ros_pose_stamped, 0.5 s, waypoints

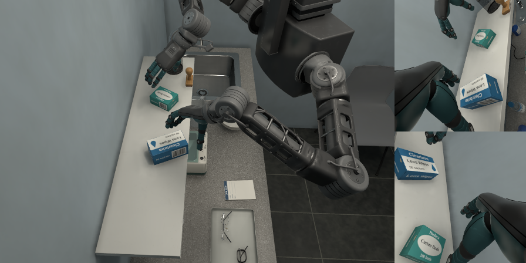R 494 -66 147, 20 -32 -93, 89 46 3, 96, tips 15 -12 123, 21 106 124, 4 106 125, -13 107 122. L 515 216 140, 36 7 -93, -36 93 -7, 96, tips 15 12 123, 21 -106 124, 4 -106 125, -13 -107 122. Base. Camera 709 772 867, -24 -59 -77, -93 38 0
right_pose: {position: {x: 0.4937, y: -0.0657, z: 0.1473}, orientation: {x: 0.514, y: 0.836, z: -0.085, w: 0.170}}
right_gripper: {position: 0.0960}
right_thumb: {thumb_x: 0.0149, thumb_y: -0.0120, thumb_z: 0.1231}
right_index: {index_x: 0.0211, index_y: 0.1057, index_z: 0.1242}
right_middle: {middle_x: 0.0039, middle_y: 0.1063, middle_z: 0.1253}
right_ring: {ring_x: -0.0125, ring_y: 0.1067, ring_z: 0.1216}
left_pose: {position: {x: 0.5145, y: 0.2160, z: 0.1403}, orientation: {x: -0.186, y: 0.964, z: 0.002, w: 0.188}}
left_gripper: {position: 0.0960}
left_thumb: {thumb_x: 0.0150, thumb_y: 0.0120, thumb_z: 0.1231}
left_index: {index_x: 0.0211, index_y: -0.1056, index_z: 0.1242}
left_middle: {middle_x: 0.0040, middle_y: -0.1062, middle_z: 0.1253}
left_ring: {ring_x: -0.0126, ring_y: -0.1069, ring_z: 0.1215}
base: {forward: 0.0000, left: 0.0000, turn_left: 0.000}

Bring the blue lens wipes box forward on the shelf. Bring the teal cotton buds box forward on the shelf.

right_pose: {position: {x: 0.5005, y: -0.0837, z: 0.0892}, orientation: {x: 0.447, y: 0.860, z: -0.111, w: 0.219}}
left_pose: {position: {x: 0.5653, y: 0.1584, z: 0.0905}, orientation: {x: -0.003, y: 0.971, z: 0.000, w: 0.238}}
base: {forward: -0.0002, left: 0.0001, turn_left: 0.000}
